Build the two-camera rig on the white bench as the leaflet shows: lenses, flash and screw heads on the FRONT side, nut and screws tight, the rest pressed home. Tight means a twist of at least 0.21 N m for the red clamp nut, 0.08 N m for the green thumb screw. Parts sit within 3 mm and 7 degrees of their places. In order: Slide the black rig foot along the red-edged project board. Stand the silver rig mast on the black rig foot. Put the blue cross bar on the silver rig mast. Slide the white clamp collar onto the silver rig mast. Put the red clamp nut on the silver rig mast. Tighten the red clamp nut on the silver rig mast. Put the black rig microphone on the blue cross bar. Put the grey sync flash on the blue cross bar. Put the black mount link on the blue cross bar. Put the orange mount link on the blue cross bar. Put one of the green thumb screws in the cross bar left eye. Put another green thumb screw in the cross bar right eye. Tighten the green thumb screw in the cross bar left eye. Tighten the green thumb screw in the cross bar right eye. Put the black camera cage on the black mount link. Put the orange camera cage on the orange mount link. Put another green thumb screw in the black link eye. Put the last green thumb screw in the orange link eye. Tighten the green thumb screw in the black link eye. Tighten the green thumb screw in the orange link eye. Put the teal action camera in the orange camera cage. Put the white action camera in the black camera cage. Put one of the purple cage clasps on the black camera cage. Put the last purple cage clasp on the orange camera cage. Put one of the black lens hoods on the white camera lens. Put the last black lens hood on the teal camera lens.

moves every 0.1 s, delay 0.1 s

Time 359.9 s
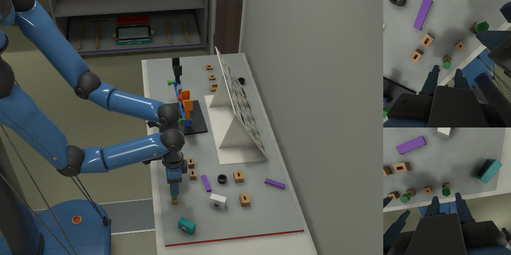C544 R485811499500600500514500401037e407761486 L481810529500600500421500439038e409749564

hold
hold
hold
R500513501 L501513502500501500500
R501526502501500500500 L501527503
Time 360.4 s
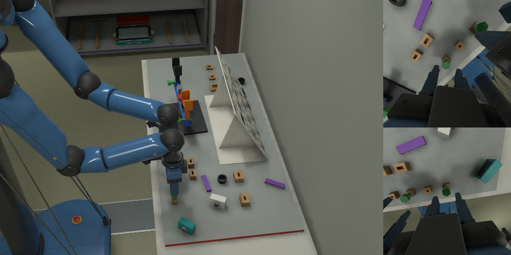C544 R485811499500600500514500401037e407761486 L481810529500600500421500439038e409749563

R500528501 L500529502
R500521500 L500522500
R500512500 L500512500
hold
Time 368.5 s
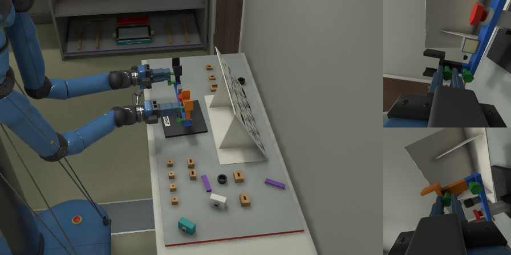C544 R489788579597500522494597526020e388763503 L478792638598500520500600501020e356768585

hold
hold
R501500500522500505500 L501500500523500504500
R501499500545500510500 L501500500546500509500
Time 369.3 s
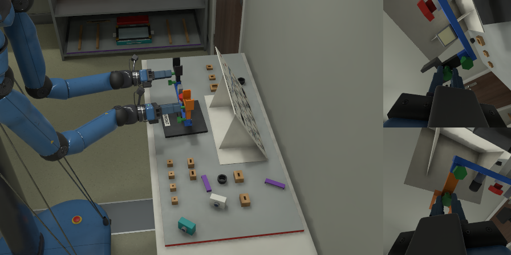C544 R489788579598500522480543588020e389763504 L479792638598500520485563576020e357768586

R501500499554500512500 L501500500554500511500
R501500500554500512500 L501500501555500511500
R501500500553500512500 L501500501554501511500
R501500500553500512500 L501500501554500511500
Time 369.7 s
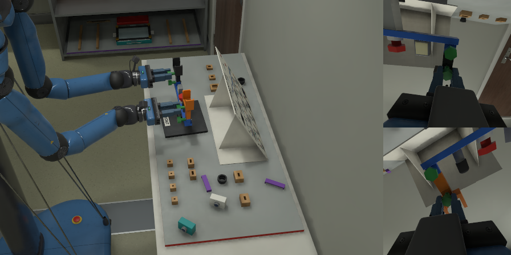C544 R489788579598500522480461590020e389763503 L479792638598500520481484597020e357768586

R501501500554499512500 L501500500555500511500
R501501500554499512500 L501500500554500511500
R501501500553500512500 L501500500554500511500
R501500500553500512500 L502500501554500511500
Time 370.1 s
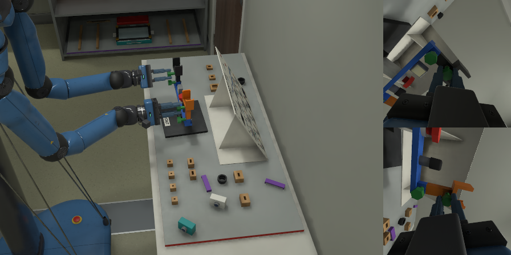C544 R489788579598500522493405532020e389763503 L479792638598500520489416553020e357768586

R501500501554499511500 L502500501554501511500
R501501501554499511500 L501500500554501511500
R501501501553500512500 L501500500555500510500
R501500501553500512500 L501500500555500510500
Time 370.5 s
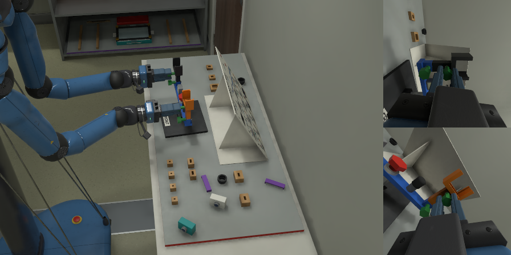C544 R489789579598500522511412453020e389763503 L479792638598500519505404473020e357768586

R501500501554499511500 L502500501554500511500
R501500501554499511500 L501500501554500511500
R501500501553500511500 L501500501554500511500
R501500501554500512500 L501500501555500511500
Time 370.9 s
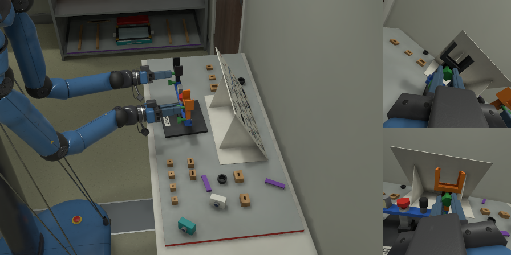C544 R489789579598500522521477405020e389763504 L479792638598500519517457411020e357768586

R501500501554499512500 L501500500555500511500
R501500501553499511500 L501500500554500511500
R501500501553500511500 L501500500554500510500
R501499501550500511500 L501500501551500510500
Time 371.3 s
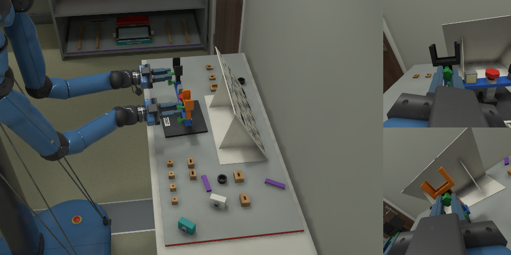C544 R489789579598500522518557420020e389763504 L479792638598500519518539410020e357768586

R501499501531500506500 L502500501532500506500
R501500501511500501500
R501500500502499500500
hold
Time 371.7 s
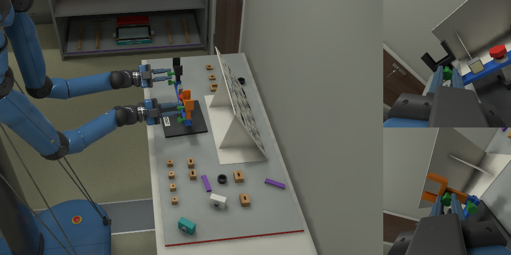C544 R489789579598500522512584447020e389763504 L479792638598500519514572432020e357768586

hold
R501500500500500499514 L501500500500500500514
hold
hold
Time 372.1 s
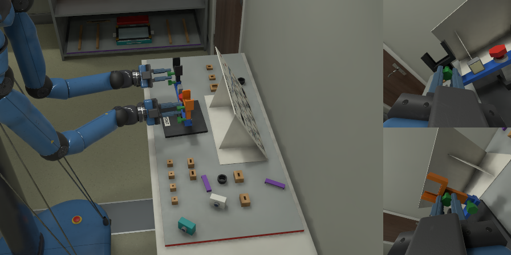C544 R489789579598500522512584447022e389763504 L479792638598500519513572432020e357768586

hold
hold
hold
R500499500496500499500 L500499500496500499500
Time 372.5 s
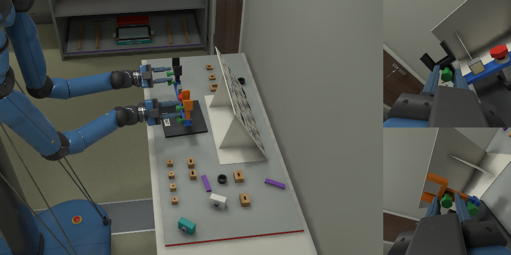C544 R490789579597500522512584447034e389763504 L479792638598500519513572432034e357768586

R500499500477500495500 L500499500477500495500
R500500500457500490500 L500500500457500491500
R500500500449500488500 L500500500448500490500
R500499500447500488500 L500500500447500489500
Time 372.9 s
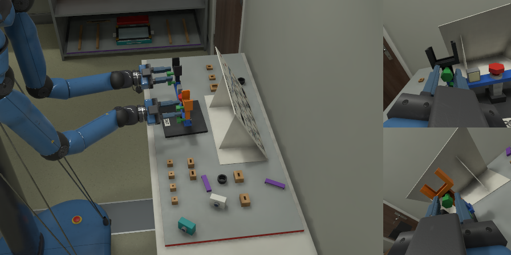C544 R490789579597500522519552417034e389763504 L479792638598499519518534408034e357768586

R500499500446500488500 L499499500446500489500
R499500499447500488500 L499499500446500489500
R499500499447500487500 L500500500446500489500
R500500500447500487500 L500500500447500489500
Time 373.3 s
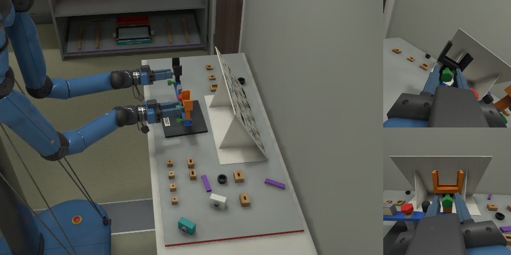C544 R489788579597500523522471407034e389763504 L479792638598499520517452414034e357768586

R501499500446501488500 L500500500447500489500
R500499499447501488500 L500500500446500489500
R500500500447500488500 L500500500446500489500
R500500500446500488500 L500499500447500489500
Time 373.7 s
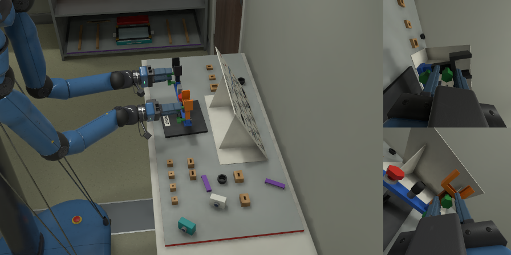C544 R490788579598500522509410458034e389763504 L479792638598499520504403477034e357768586

R500499500447500488500 L500499499447501489500
R499500500447500488500 L500500500446501489500
R500500500447500487500 L499500500446500489500
R500500500446500487500 L499499500446500489500
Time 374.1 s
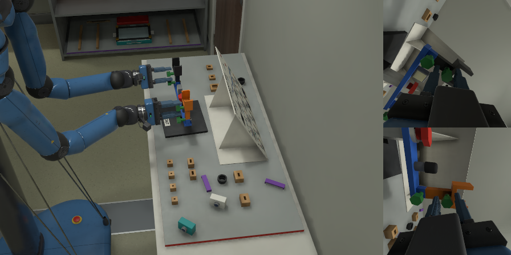C544 R490788579598500522492408538034e389763504 L479792638598500519489417555034e357768586

R500499499447500488500 L500499500447500489500
R500499500447500488500 L500500500447500489500
R500500500447500488500 L500500500446500489500
R500500500450500488475 L500500500450500490475
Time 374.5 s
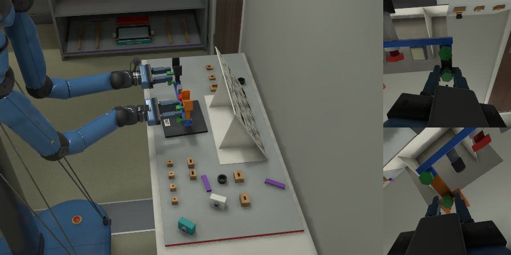C544 R490788579597500522479467592034e389763504 L479792638598499519481487597034e357768586

R499500500469500493500 L500499500469500494500
R500500500490500498500
hold
L500500500500500500500
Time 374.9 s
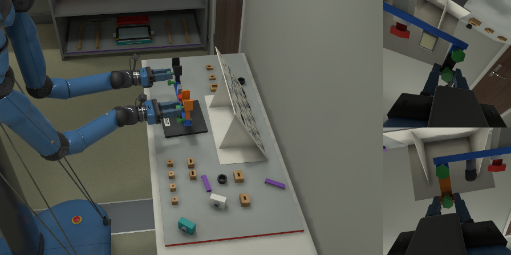C544 R490788579597500522478505597026e389763504 L479792638598500519481525595027e357768586

hold
R499499500504500501500 L500500500504500501500
R499499500522500505500 L500500500523500505500
R500500500543500509500 L500500500543500509500
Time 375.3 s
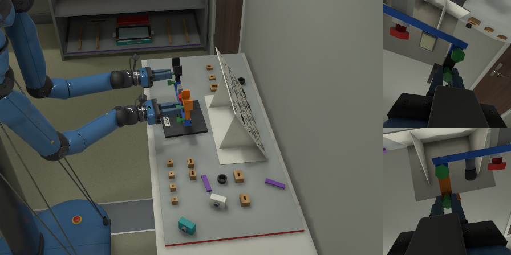C544 R490788579597500522478498597020e389763504 L479792638598500519481518597020e357768586

R500500500552500512500 L499500500552500510500
R500500500553500513500 L499500500553500511500
R500500500553500512500 L500500500553500511500
R499500500553500512500 L500500500554500511500
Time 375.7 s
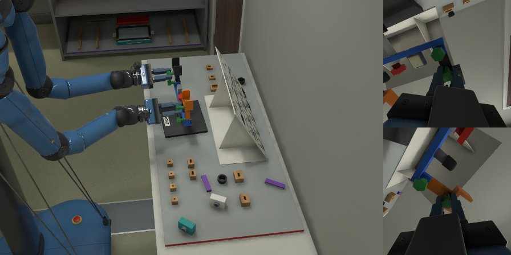C544 R490788579598500522485427566020e389763504 L479792638598500519484442580020e357768586

R499500500553500513500 L500500500554500511500
R500500500553500513500 L500500500554500511500
R500500500553499512500 L500500500553500511500
R499500500554499512500 L499499500553500511500
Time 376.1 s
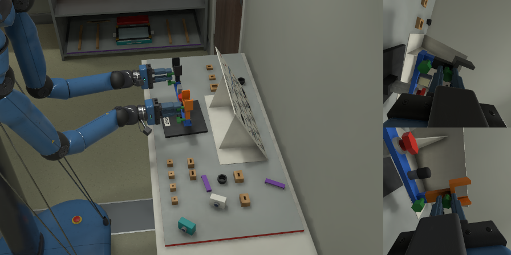C544 R490788579598499522501400492020e389763504 L479792638598499519497401511020e357768586

R499500500553500513500 L500499500554500511500
R500500500553499513500 L500500500554500511500
R500500500554499513500 L500500500554500511500
R499500500553499513500 L499499500553500510500
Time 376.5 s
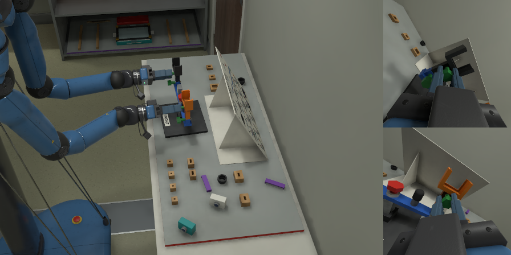C544 R490788579598499522517440422020e389763504 L479792638598500519513425435020e357768586

R499499500553500512500 L499499500553500510500
R499500500553500512500 L500499500554500511500
R500499500553499512500 L500499500554499511500
R500499500553499512500 L500499500554500511500
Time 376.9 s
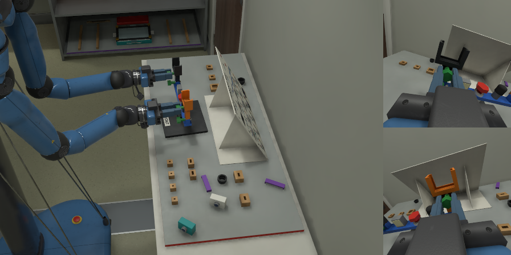C544 R490788579598500522521519404020e389763504 L479792638598500519519499402020e357768586

R500499500554499512500 L500499500553500511500
R500499500550500511500 L500499500550500510500
R499499500531500507500 L499499500531500506500
R499499500 L499500500511500501500
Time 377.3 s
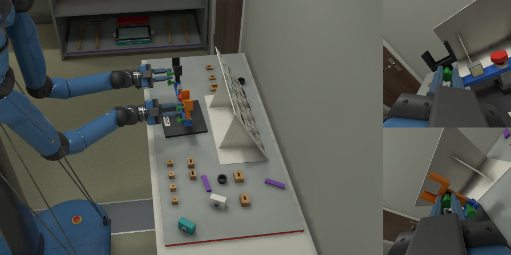C544 R490788579598500522512582444020e389763504 L479792638598500519514569429020e357768586

hold
L500499500
hold
hold
hold
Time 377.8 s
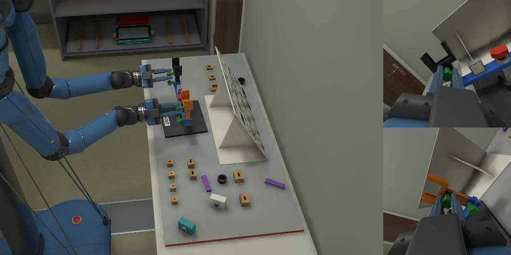C544 R490788579598500522512584447020e389763504 L479792638598499519514572432020e357768586

L500498500
hold
L500499500500500500500
hold
hold
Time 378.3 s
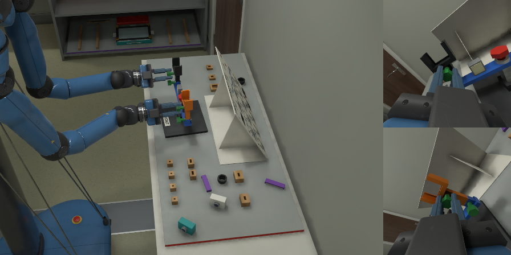C544 R490788579598500522512584447020e389763504 L479792638598500519514572431020e357768586

R500499500501500500514 L500499500500500500514
hold
hold
L499499499
hold
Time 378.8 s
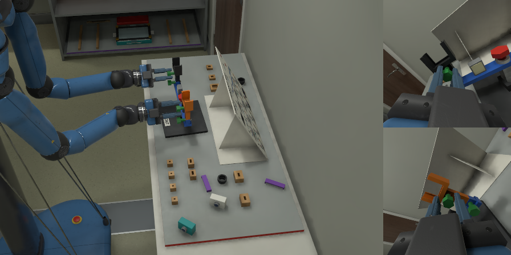C544 R490788579598500522512584447034e389763504 L479792638598500519514572431027e357768586

hold
R500500500487500497500 L500500500488500497500
R500500500466500492500 L500500500466500493500
R500500500452500489500 L500500500451500490500
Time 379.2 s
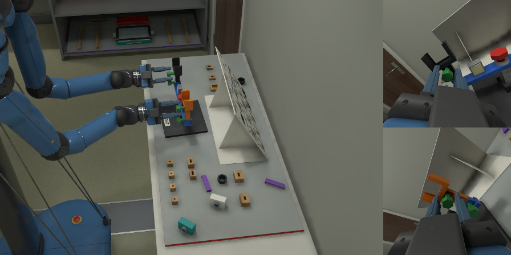C544 R490788579598500522513579441034e389763504 L479792638598499519515566426034e357768586

R499500500447500488500 L500500500447500489500
R499499500446500488500 L500500500446500489500
R500499500447500488500 L500499500446500489500
R500500500447500488500 L500499500447500489500
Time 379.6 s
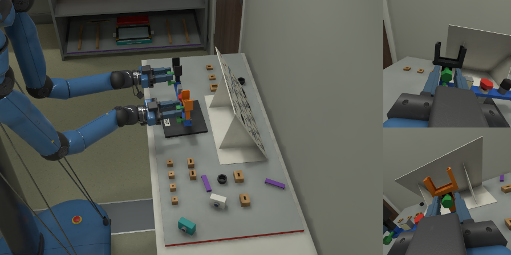C544 R490788579598500522522512403034e389763504 L479792638598499520519492402034e357768586

R500500500447500488500 L500500500447500489500
R500500500447500488500 L499500500447500489500
R500500499447500488500 L499500500446500489500
R500500499447500487500 L500500500446501489500
